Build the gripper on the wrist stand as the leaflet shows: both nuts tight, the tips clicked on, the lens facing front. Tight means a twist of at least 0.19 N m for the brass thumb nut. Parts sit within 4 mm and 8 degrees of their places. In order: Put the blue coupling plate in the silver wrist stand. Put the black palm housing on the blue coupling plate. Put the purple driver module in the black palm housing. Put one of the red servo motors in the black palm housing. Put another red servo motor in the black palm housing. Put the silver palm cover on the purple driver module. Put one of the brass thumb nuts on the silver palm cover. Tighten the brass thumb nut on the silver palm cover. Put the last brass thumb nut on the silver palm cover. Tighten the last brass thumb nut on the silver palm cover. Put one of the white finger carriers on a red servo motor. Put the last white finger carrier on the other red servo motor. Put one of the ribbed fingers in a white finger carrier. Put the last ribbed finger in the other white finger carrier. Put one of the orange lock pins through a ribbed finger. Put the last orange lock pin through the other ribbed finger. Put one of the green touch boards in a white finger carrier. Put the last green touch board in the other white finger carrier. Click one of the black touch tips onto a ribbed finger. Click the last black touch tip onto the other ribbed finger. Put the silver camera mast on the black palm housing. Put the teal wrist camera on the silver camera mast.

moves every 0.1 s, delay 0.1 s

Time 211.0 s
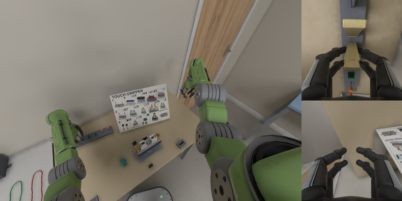C548 R572654404500600500402500479022t518481646i518519647m482519646r482481646e560580327 L379690334500600500457500590019t518518647i518482647m482481646r482517647e423629270

L500500499t500501500m500504500r500495500
Li500500499m500504500r500495500
Lm500504501r500495500
Lm500504501r500495500
Lm500505500r500495500
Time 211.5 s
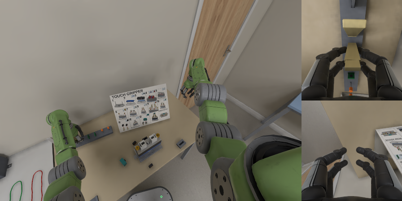C548 R572654404500600500402500479022t518481646i518519647m482519646r482481646e560580327 L379690334500600500457500590020t518518647i518482646m482487647r482510647e423629270

Lm500506499r500496499
Lt500499499r500499499
Lt500490496i500512496m500512494r500488494
Lt500482493i500524490m500523487r500477487
Lt500477490i500531484m500530481r500470481
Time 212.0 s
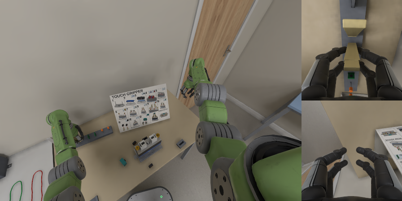C548 R572654404500600500402500479022t518481646i518519647m482519646r482481646e560580327 L379690334500600500457500590017t518517646i518483646m482493646r482506646e423629270

Lm500529482
Lr500471481
L501499499i500530484
L501491499
L500482498
